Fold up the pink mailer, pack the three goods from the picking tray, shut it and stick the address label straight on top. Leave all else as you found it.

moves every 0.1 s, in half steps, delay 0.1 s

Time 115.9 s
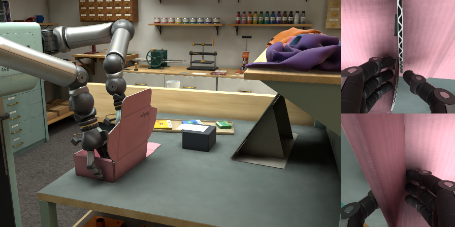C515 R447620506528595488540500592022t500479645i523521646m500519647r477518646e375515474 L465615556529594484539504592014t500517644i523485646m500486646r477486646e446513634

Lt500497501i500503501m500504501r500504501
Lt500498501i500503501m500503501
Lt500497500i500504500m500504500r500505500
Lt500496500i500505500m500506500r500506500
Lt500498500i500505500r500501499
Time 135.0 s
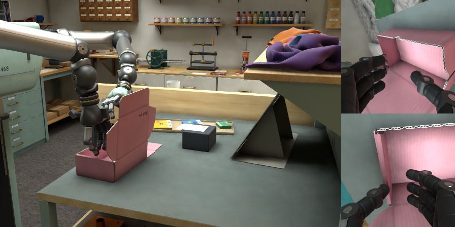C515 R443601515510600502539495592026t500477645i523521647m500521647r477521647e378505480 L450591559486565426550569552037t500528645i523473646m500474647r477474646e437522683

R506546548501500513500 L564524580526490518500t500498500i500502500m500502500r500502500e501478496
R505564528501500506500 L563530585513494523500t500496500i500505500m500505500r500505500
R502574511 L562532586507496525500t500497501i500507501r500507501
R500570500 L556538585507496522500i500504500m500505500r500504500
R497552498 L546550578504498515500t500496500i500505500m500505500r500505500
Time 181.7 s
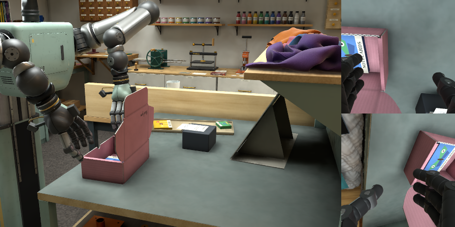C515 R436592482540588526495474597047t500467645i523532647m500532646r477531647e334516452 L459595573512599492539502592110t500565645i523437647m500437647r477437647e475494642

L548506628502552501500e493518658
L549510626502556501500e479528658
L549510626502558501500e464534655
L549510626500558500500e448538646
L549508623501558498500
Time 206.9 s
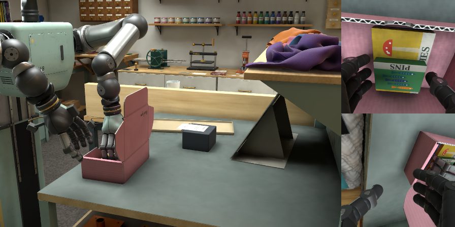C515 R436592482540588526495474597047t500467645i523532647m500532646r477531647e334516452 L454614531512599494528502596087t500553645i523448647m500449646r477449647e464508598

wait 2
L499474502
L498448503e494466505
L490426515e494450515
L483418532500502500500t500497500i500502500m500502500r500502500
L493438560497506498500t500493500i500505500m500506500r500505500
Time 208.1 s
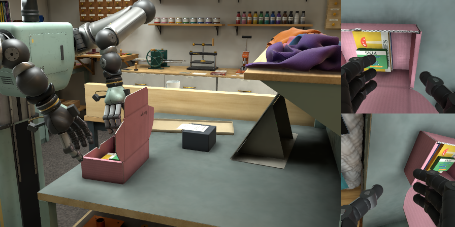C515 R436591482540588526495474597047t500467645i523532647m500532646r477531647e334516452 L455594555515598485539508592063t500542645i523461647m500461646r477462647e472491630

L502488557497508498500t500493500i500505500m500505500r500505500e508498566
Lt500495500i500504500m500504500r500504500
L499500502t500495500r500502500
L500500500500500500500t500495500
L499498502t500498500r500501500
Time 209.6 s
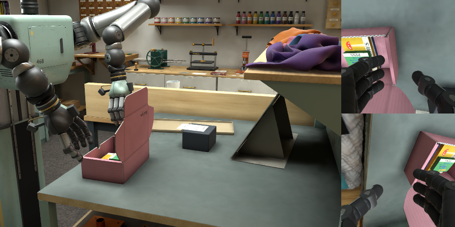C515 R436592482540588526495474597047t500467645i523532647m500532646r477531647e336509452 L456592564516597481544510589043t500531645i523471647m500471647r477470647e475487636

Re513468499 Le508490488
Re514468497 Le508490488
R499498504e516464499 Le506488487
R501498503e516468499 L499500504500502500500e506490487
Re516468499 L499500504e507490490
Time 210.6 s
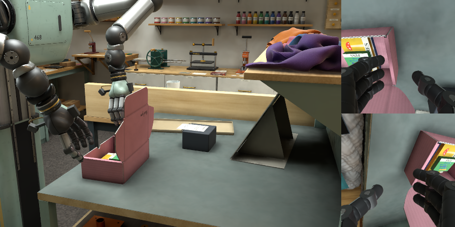C515 R436592482539588526495474597047t500467645i523532647m500532646r477531647e342491451 L456592564516597481544510589043t500531645i523470647m500471647r477470647e478480630

Re514480500 Le502494494
Re513484499 Le501496496
hold
Re507492500 Le501500498
L498496503
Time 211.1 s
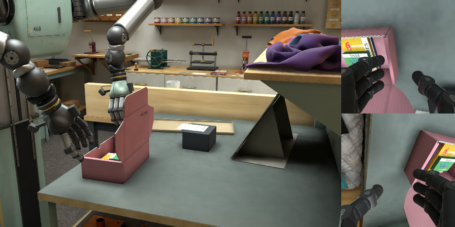C515 R436592482539588525495475597047t500467645i523532647m500532646r477531647e344488451 L456592565516597481544510589043t500531645i523470647m500471647r477470647e478479629

hold
hold
hold
R520500506503472495500e527512499 L521470519494528498500
R540504508505444489500 L540442537489556498500
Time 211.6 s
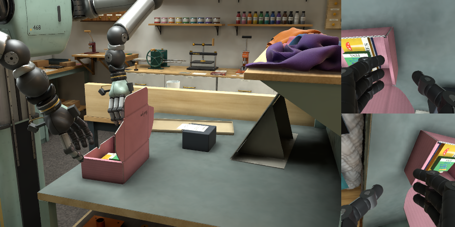C515 R436592482539588527492474596047t500467645i523532647m500532646r477531647e346488451 L456591565515597480546511588043t500531645i523470647m500471647r477470647e479477634

R544504499504434483500e563518504 L550430547486566500500
R540500481503434478500e561512503 L552432545486568500500
R533502469501436477500 L548434533487568498500e481494620
R532500464501436477500 L543438515486568495500
R532502464501434477500e595514521 L541446482488566489500
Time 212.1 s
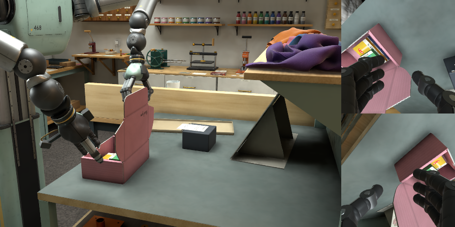C515 R447593478530581551435478573047t500467645i523532647m500532646r477531647e364490453 L470573574500593463588518543043t500531645i523470647m500471647r477470647e476471669

R536504469501438477500 L538454448490564483500
R557500476499450477500 L536456430489566480500
R578496486496464481500 L534460429489562480500
R587494497495474482500 L520470424491550484500e508482428
R584494509494480484500 L504482416494536488500t500498500i500502500m500502500r500502500e507486415
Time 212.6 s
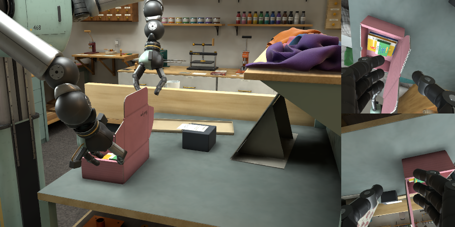C515 R462594471518576562406494534047t500467645i523532647m500532646r477531647e390495464 L479562558490590457599504485043t500531645i523470647m500471647r477470647e477466657

R558494535 L485496405496520492500t500495500i500505500m500505500r500506500e506500402
R525496556 L472506396t500491500i500509500m500508500r500509500e504514399
R503496541 L466508397t500489500i500511500m500511500r500511500e499516400
R497496515 L467504402t500491500i500508500m500508500r500507500e492514405
L471502405t500493498i500504499m500504499r500504499e487516406
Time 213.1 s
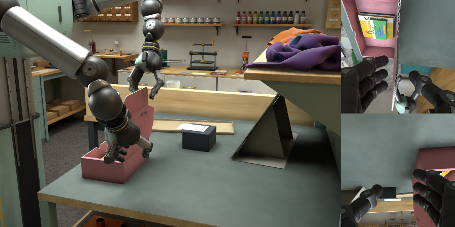C515 R473593479518576562404500528047t500467645i523532647m500532646r477531647e395495467 L474562532487589457596500472026t500523645i523480647m500479647r477480647e477467631

L475502413t500499500i500501500m500501500r500502500e482516413
L482502444t500497500i500504500m500503500r500504500
L491498477t500497500i500504500m500504500r500505500
L497494498t500496500i500505500r500505500
L498496503t500496500i500505500m500505500r500505500
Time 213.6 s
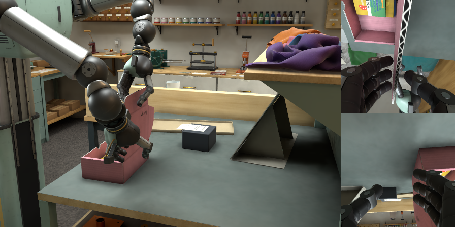C515 R473593479518576562404500528047t500467645i523532647m500532646r477531647e395495467 L470563515488589457596500472016t500518645i523485646m500484646r477485647e474469618

Lt500496500i500505500r500505500
Lt500496501i500505500m500504501r500506500
Lt500496500i500505500m500505500r500506500
Lt500496500i500505500m500505500r500506500
Lt500495500i500505500m500506500
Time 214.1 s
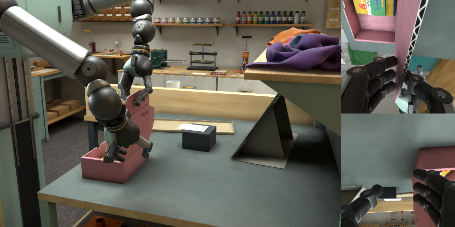C515 R473593479518576562404500528047t500467645i523532647m500532646r477531647e395495467 L470563515488589456596500472005t500512645i523491647m500490647r477492647e474469618

Lt500498500m500505500r500501499
R498496506 L499498504t500491496i500505498m500504498r500506497
R500496507 L498498506t500482490i500510495m500508495r500511495
R500498507 Lt500475485i500513493m500511493r500514493
hold
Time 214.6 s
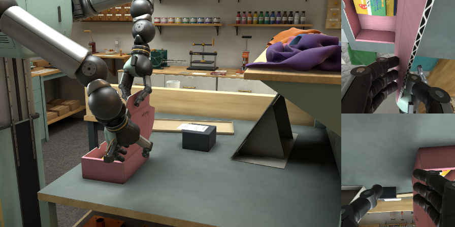C515 R474593479518576562404500528047t500467645i523532647m500532646r477531647e396495467 L469563516488589456596500472000t500510644i523494647m500494646r477495646e474469619

Li500514493m500512494r500514493
Rr500501500 Lm500511495r500514494
Lt500477487
R498496503 L501502503
R495496504 L501506503t500478488i500513494r500513494
R473498511 L499508504
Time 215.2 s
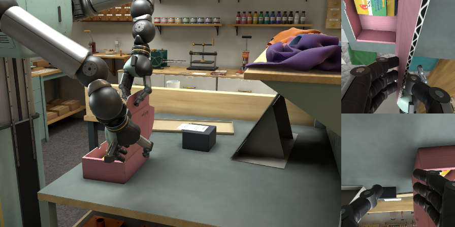C515 R474593480518576562404500528047t500467645i523532647m500532646r477531647e395495467 L470563516488589456596500472000t500509644i523494646m500494646r477495646e474469619

R448498520500498500500
R438498530506498499500 Lt500479488m500510496
R444498539513500495500r500501500
R458502551519500494500t500501500r500502500
R475502561522498493500i500499500m500499500r500501500
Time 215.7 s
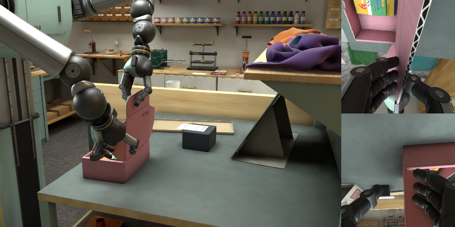C515 R461593487520572567404500528047t500467645i523532647m500532646r477529646e381495459 L470563516488589456596500472000t500509644i523494646m500494646r477495646e474470619

R494502561523498494500r500501500 Lr500512495
R506502555521500495500t500506499i500497499m500497499r500499500
R512502547515500496500t500513498i500493499m500493499r500495500
R514500536509500497500t500516496i500491498m500492498r500493499
R514500529t500518494i500489498m500490498r500490498
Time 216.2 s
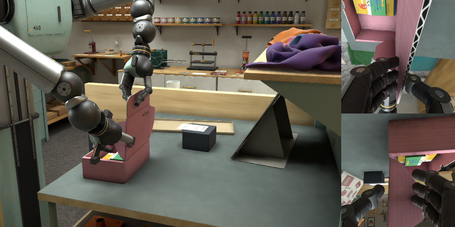C515 R461594500522558578404500527036t500474644i523528646m500527646r477525646e380502460 L470563515488589456596500472000t500509644i523494646m500494646r477495646e474470619

R513500523t500509497i500495499m500495499r500494499
R512500518t500509498i500494500m500494500r500491499
R511500515t500508499i500495500m500495500r500492499
R508500513t500508499i500494500m500494500r500492499
R503502509t500509498i500494499m500494499r500492499
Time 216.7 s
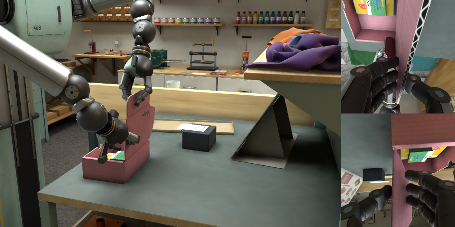C515 R465594505522557579404500527015t500486641i523517645m500518644r477517645e383504461 L470563515488589456596500472000t500509644i523494646m500494646r477495646e474470619

R500504510t500510497i500494499m500494499r500492499
R498504511t500510497i500494499m500494499r500493499
R496504509t500510497i500495499m500494499r500493499
Rt500511496i500495499m500495499r500493498
Rt500512496i500495499m500495499r500493498
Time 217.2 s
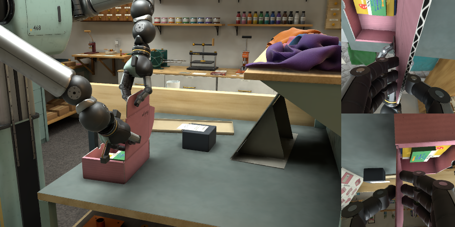C515 R466595505523557579404501528002t500490640i523510644m500511644r477510644e383504461 L470563516488589456596500472000t500509644i523494646m500494646r477495646e474470619

Ri500494499m500494499r500492498
Rt500512495i500494498m500494498
Rt500513495m500493498
Rt500511496m500495498r500493498 Lt500483491i500510495m500507497r500510495
Rt500504498i500498499m500498499r500497499 L501504506t500493497i500504498m500503499r500504498
R494504508t500500499i500501500m500501500r500501500 L504500505t500501500i500499500m500499500r500499500
R493502507t500499500 L505496506
Ri500501500m500501500r500502500 L506490509t500501500m500499500r500499500
R493500503t500500499i500501500m500502500 L514476539i500500499
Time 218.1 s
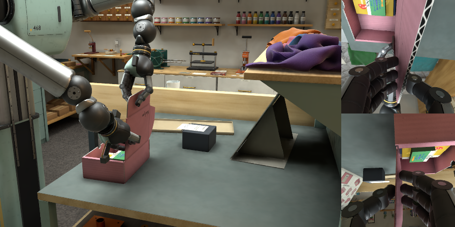C515 R465595506523557579404500527005t500488642i523511645m500511645r477511645e383504461 L471563516487589456596500472002t500511645i523492647m500492646r477493647e474469620

R491500499t500498500i500503500m500503500r500503500 L525462573t500502500i500498500m500498500r500498500
R485496487t500493501i500508501m500509501r500508500 L536462595497500501500t500507500i500492500m500493500r500492500
R480492472t500486501i500513501m500512501r500514500 L544472603496500502500t500511500i500487499m500488499r500486499e509480596
R476488457t500482502i500513501m500512501r500516500 L557490605492500504500t500513500i500487500m500487500r500486500
R472484449i500509501m500509501r500514500 L571508602488500504500t500513500i500488500m500487500r500487500
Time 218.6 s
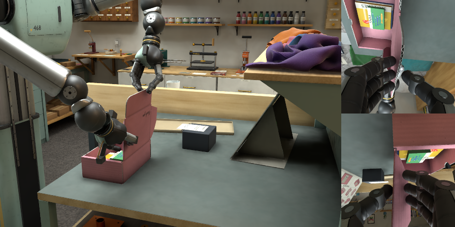C515 R462594502522557579404500527024t500479643i523520645m500521645r477523646e380502459 L480555537487588454596500473017t500518645i523483646m500484646r477484646e477464644

R466482440t500494502i500505501r500507501 L577520604485500504500t500513500i500489500m500488500r500489500
R464476436497500501500t500498501i500504501m500504501r500501501 L578524605485500504500t500511500i500491500m500489500r500490500
R483450457482500505500i500504501r500498501 L556554585485502504500t500507500m500493500e499544562
R506422485466500511500i500503500m500502500r500497500 L530590559487502505500t500503500
R520406499458500512500 L513606538488500504500i500498500
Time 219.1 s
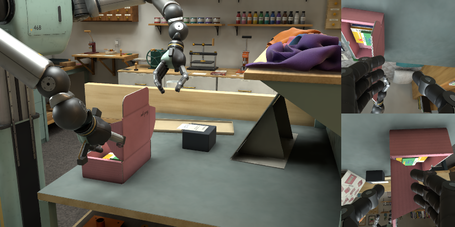C515 R456585488522564573404500528042t500469645i523529647m500528647r477531647e374490456 L498565560483580443596500472047t500533645i523470646m500469646r477469647e477476666

R522406503455500513500m500501500 L507610529492498502500
R530404528458498512500 L495602511494500501500
R538408555462498513500 L483590496
R536446578477500509500 L486554493
R529486595491500503500t500501500i500499500m500499500r500499500 L494518498
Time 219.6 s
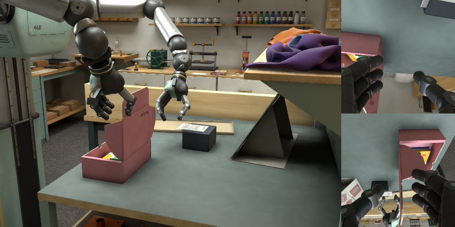C515 R464562494513588545404501527043t500469645i523530646m500529647r477530647e382470461 L498591563481576438596501472048t500533645i523468646m500468646r477468647e479492664

R524508599t500505500i500495500m500495500r500495500
R524508596t500508500i500492500m500492500r500492500
R522508592t500511500i500489500m500489500r500489500
R524504589t500511500i500489500m500489500r500488500
R522502588t500506498i500497499m500497499r500497499
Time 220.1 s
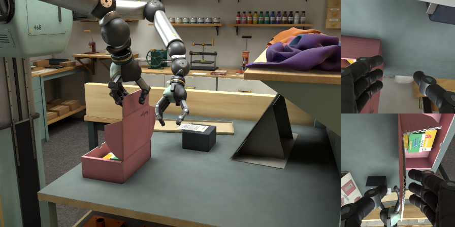C515 R472563519512589543404500527026t500477645i523521647m500521647r477521647e394473468 L498592563482576438596500472048t500533645i523468646m500468646r477468647e479492664

R521502582t500501500i500499500m500499500r500499500
R512500557t500502500i500498500m500498500r500498500
R505498528t500503501i500496501m500496501r500496501
R498498506m500495500
Rt500504500i500495500m500495500r500495500
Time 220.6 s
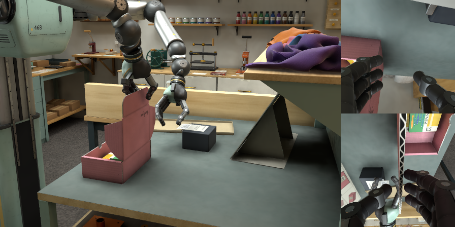C515 R476564534512589543404500527016t500482645i523516647m500516647r477516647e401474473 L498592564482576438596500472048t500533645i523468646m500468646r477468647e479492664

Rt500505500i500494500m500494500r500494500
R497500501t500505500i500494500m500495500r500494500
Rt500505500i500494500m500495500r500494500
Rt500505500i500499500m500494500r500494500
Rt500505500m500495500r500495500
